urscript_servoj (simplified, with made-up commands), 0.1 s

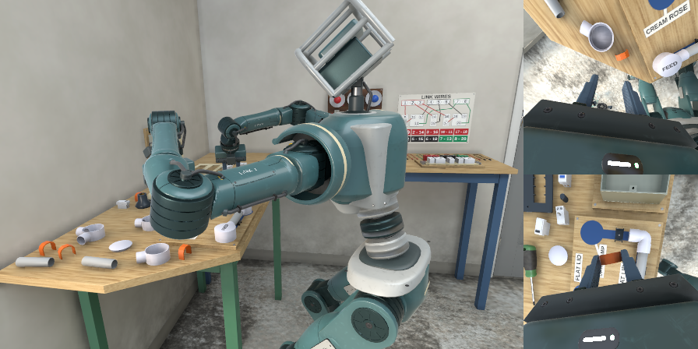R joints 104 6 -100 80 -99 97 -63, 530 -33 971, 32 -33 -89, -71 -71 1, 36. L joints 92 89 -72 124 -80 104 -162, 325 385 1002, 5 -1 -100, -31 -95 0, 44. Torso joints 338. Base. Camera -292 799 1277, 61 -75 -26, -78 -62 -4
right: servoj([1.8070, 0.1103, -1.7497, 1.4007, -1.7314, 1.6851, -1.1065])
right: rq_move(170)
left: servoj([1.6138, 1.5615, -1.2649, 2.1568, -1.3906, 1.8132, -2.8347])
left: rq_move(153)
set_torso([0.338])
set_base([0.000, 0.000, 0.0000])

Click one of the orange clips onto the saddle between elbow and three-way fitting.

right: servoj([1.8066, 0.1079, -1.7502, 1.3971, -1.7311, 1.6859, -1.1077])
right: rq_move(252)
left: servoj([1.6131, 1.5624, -1.2655, 2.1559, -1.3914, 1.8116, -2.8365])
left: rq_move(152)
set_base([-0.013, 0.031, -0.0679])
